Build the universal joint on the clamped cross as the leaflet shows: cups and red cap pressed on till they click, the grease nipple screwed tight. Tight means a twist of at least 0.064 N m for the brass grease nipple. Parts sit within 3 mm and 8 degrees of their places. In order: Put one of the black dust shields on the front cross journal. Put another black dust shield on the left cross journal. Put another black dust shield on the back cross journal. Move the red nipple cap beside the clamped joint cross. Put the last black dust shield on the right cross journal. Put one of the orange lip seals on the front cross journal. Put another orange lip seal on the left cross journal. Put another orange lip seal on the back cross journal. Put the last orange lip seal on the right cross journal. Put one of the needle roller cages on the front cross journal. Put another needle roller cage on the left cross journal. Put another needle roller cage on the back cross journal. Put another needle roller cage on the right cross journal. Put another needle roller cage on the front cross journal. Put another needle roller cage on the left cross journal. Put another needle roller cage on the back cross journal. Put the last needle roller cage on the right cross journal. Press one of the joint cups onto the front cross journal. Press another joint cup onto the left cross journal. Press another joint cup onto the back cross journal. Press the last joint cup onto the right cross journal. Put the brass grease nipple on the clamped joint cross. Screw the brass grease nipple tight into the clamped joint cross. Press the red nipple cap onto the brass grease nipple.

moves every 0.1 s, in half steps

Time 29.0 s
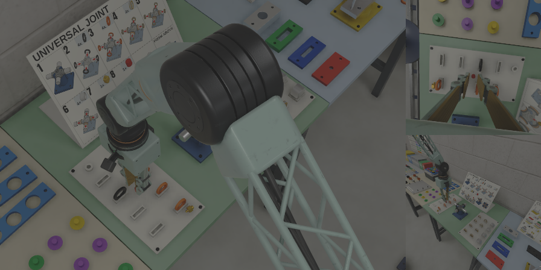C559 R469825409501600500428500569026e511645354

R500506500
hold
hold
R500508500
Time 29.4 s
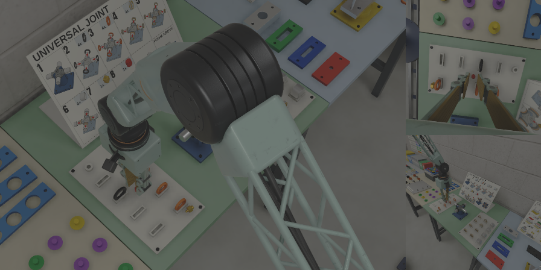C559 R469826409500600500426500568026e511645355

R497516499
R498522501
R498520501
R500514500
